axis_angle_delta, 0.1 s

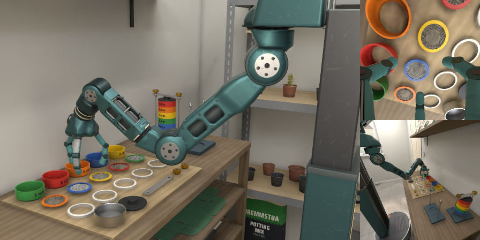R 580 150 88, -1 0 -100, -99 10 1, 91, tips 0 -54 153, 47 27 153, -46 27 153. Base. Camera -184 979 509, 45 -86 -25, -88 -47 2

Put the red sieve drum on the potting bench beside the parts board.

position: 4.5 1.4 -0.8; rotation: 0.04 -0.19 0.98 2.5; gripper: 9.1; thumb: 0.0 0.0 0.0; index: 0.0 0.0 0.0; middle: 0.0 0.1 0.0
